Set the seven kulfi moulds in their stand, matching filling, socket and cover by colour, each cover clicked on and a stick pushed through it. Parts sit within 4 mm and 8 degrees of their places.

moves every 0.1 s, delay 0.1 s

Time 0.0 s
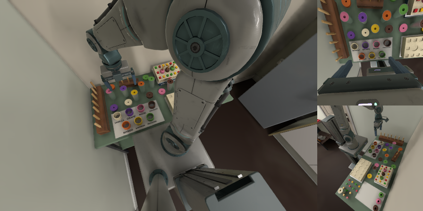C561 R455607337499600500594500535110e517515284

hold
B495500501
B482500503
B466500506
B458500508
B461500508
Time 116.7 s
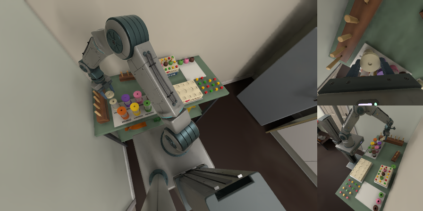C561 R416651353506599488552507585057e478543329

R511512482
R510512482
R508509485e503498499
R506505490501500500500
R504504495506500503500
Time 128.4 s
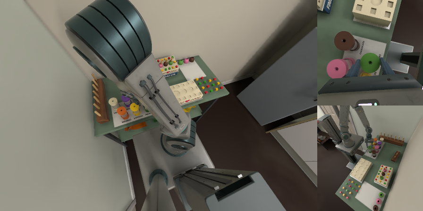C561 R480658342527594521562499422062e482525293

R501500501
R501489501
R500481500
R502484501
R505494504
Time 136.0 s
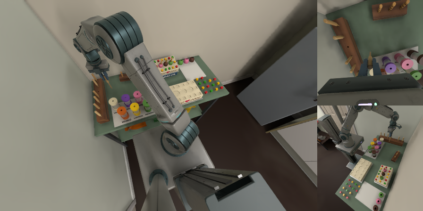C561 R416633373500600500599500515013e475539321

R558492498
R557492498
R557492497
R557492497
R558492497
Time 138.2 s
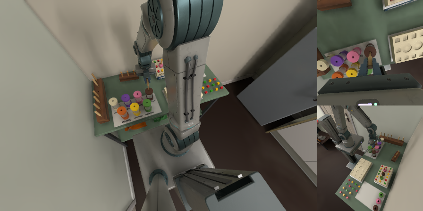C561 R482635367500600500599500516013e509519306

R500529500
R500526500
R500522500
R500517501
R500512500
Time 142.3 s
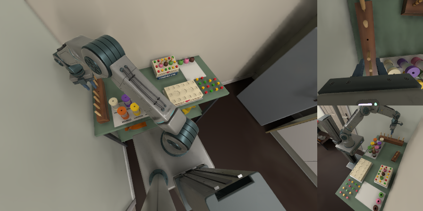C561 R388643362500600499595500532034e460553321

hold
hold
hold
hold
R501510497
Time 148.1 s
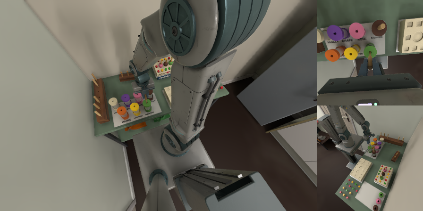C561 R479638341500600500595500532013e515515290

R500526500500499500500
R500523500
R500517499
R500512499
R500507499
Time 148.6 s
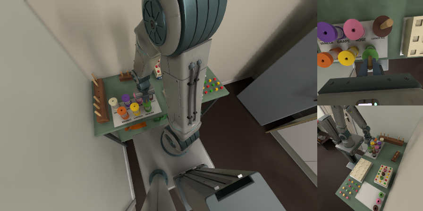C561 R479649341500600500594500533013e508518300

hold
hold
R500504499
R500501499
R500500499
R500500500500500500517
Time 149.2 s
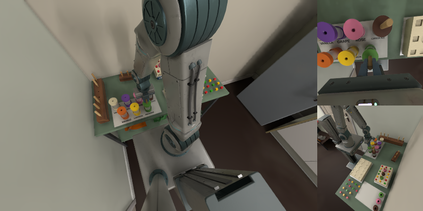C561 R479649341500600500594500533013e508518299

hold
hold
R500499500
R500497500
R500489500
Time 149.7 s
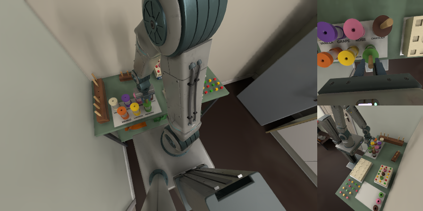C561 R480649341500600500594500533030e508518299

R499477500500500500504
R497461500
R493451499
R479454499
R464464498
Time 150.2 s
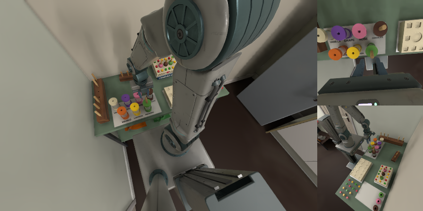C561 R477631341500600501594500533034e516515289

R451481498
R446496498
R444507497
R444513497
R445516497
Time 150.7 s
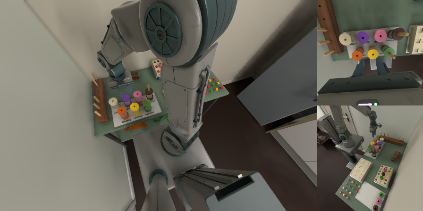C561 R451626339501600500594500533034e509517293

R445517497
R445517497
R445517497
R446517497
R446517497
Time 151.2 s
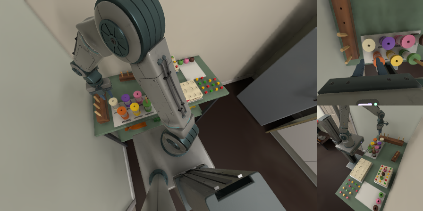C561 R421635337501600500594500533034e488525304

R448516497
R452515498
R464511499
R477507499
R490503500
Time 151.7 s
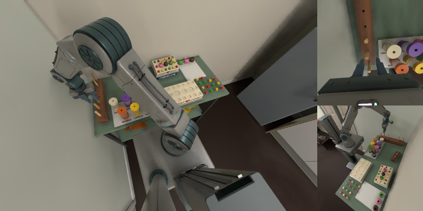C561 R398642336500600500594500533034e469538310

hold
hold
hold
hold
R501510498
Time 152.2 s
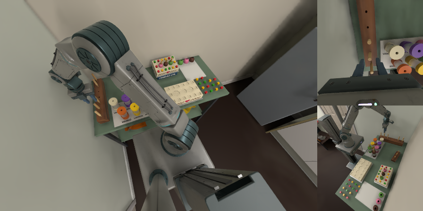C561 R396643336500600500594500533034e467539310

R501520496500501500500
R501528497
R500528499
R501522500
R500514500
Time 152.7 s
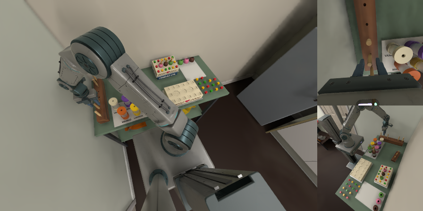C561 R396654335500600500595500532034e464543311

hold
R500502500
hold
R500500500500500500474
R500500500
hold
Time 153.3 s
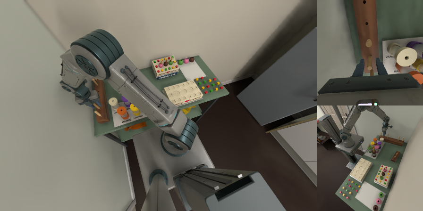C561 R396657335500600500595500532022e462545312

hold
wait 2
R500491500
R500480500
R500468500
R502462500
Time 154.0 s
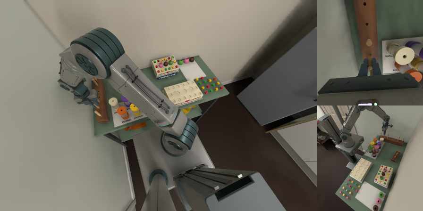C561 R396653335500600500595500532013e464543311

R507457500
R515456500
R529463501
R541474501
R548484502
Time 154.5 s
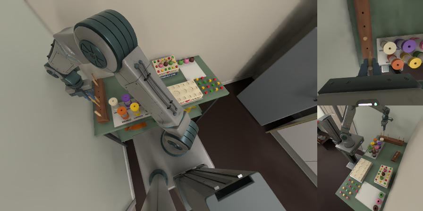C561 R403632335500600500595500533013e475532307

R551490502
R552495502
R552498502
R552500502
R552500501
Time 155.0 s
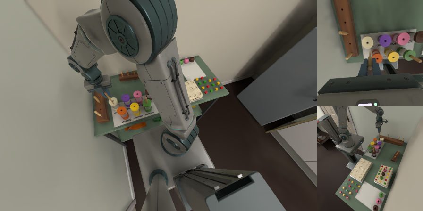C561 R429627336500600500595500532013e494521300

R549500501
R544500501
R533501501
R521500501
R509500501
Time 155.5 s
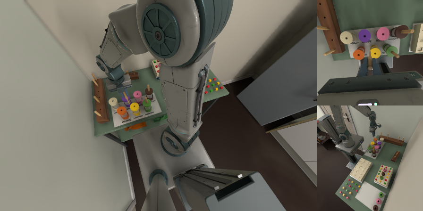C561 R453627337500600500595500532013e508517292

hold
hold
hold
hold
R507505495
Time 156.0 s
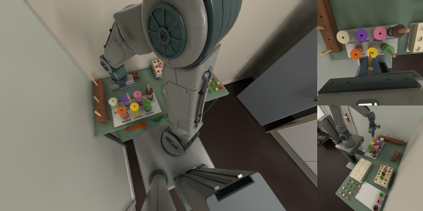C561 R455627337500600500595500532013e510516291

R513511491
R511513492
R504514497
R500519500
R500523500
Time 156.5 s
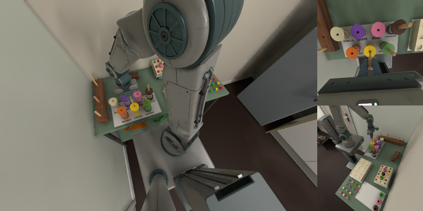C561 R459633334500600500595500532013e510516291

R500526499
R500528500
R500526500
R500522500
R500516500
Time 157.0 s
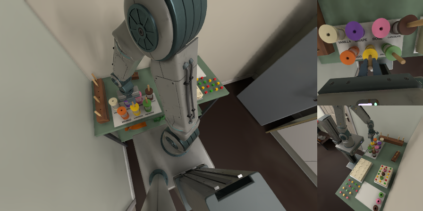C561 R459647334500600500595500532013e502519299

R500511500
R500507500
R500508500
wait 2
R500504500
R500501500
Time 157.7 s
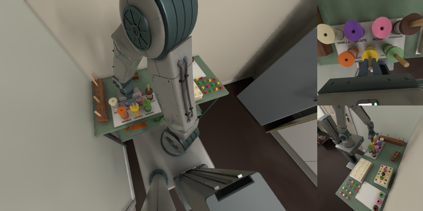C561 R459649335500600500595500532013e500520302

R500500500
R500500500500500500517
hold
hold
hold
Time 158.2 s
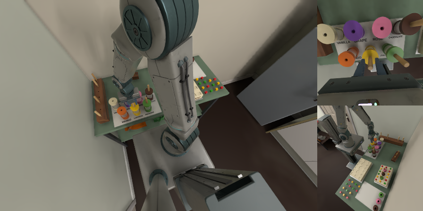C561 R459649334500600500595500532030e500520301

R501498500
R500489500
R499479500500499500504
R496467502501498501500
R491461507501497501500
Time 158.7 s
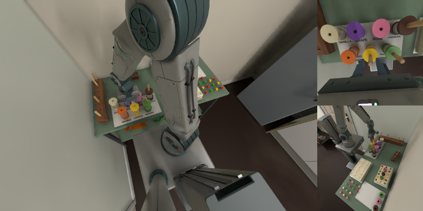C561 R459643334500600500594500533034e503519298

R477467516502495501500
R462481525502493501500
R454494529502492501500
R453501531503491502500
R454504530503491502500
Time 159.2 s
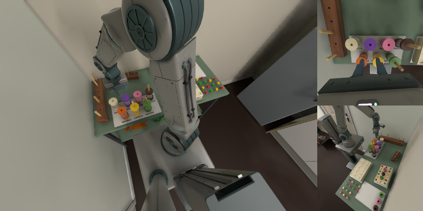C561 R442631345498600504590501544034e502519299

R454507530503492502500
R453509531503492502500
R453509530503492503500
R454509530503492503500
R454509530503492503500
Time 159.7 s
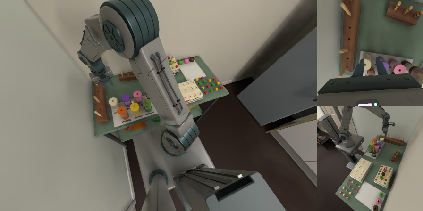C561 R417635361493599508582501557034e485529313

R454509531503492502500
R454509531503492502500
R453509530504492503500
R454508529504492503500
R456508528503492502500
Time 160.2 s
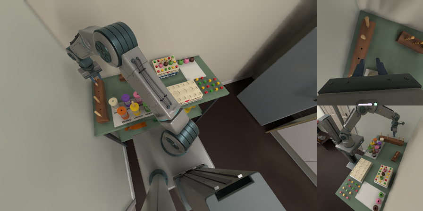C561 R393640377488599512573501568034e470546325

R459508527502493502500
R469506520502494502500
R481503512
R492500505
R497500502501499501500
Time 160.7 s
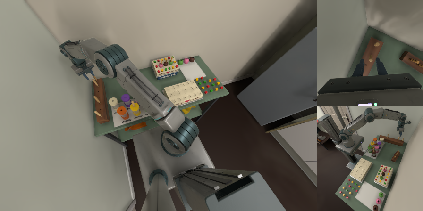C561 R377642388485598513566500575034e458566333

hold
hold
hold
hold
R502510499
R503520499
